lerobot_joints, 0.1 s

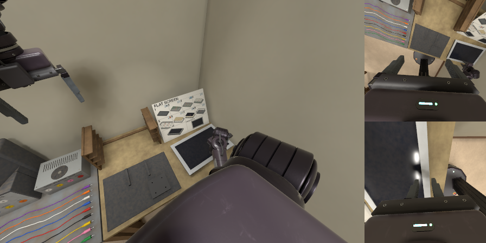R joints -13 -10 44 110 18 -94 -144, 251 -457 69, -2 0 -100, -99 16 2, 32. L joints 148 -6 -134 67 -78 71 146, 512 25 578, 0 0 -100, 0 -100 0, 110. Torso joints 896. Base. Head -43 47. Camera 113 -55 781, 50 -46 -73, -68 -73 0
{"right_j1.pos": -12.9, "right_j2.pos": -10.2, "right_j3.pos": 44.5, "right_j4.pos": 109.6, "right_j5.pos": 18.0, "right_j6.pos": -94.0, "right_j7.pos": -143.8, "right_grip.pos": 29, "left_j1.pos": 147.9, "left_j2.pos": -5.7, "left_j3.pos": -134.2, "left_j4.pos": 67.2, "left_j5.pos": -77.6, "left_j6.pos": 70.6, "left_j7.pos": 146.0, "left_grip.pos": 100, "t1.pos": 896.3, "forward.pos": 0.0, "left.pos": 0.0, "turn_left.pos": 0.0, "pan.pos": -42.8, "tilt.pos": 47.0}

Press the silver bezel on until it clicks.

{"right_j1.pos": -14.2, "right_j2.pos": -9.4, "right_j3.pos": 39.1, "right_j4.pos": 110.0, "right_j5.pos": 18.0, "right_j6.pos": -93.7, "right_j7.pos": -140.4, "right_grip.pos": 29, "left_j1.pos": 147.9, "left_j2.pos": -5.7, "left_j3.pos": -134.2, "left_j4.pos": 67.2, "left_j5.pos": -77.6, "left_j6.pos": 70.6, "left_j7.pos": 146.0, "left_grip.pos": 100, "t1.pos": 896.3, "forward.pos": -2.6, "left.pos": -7.9, "turn_left.pos": -1.9, "pan.pos": -42.8, "tilt.pos": 47.0}
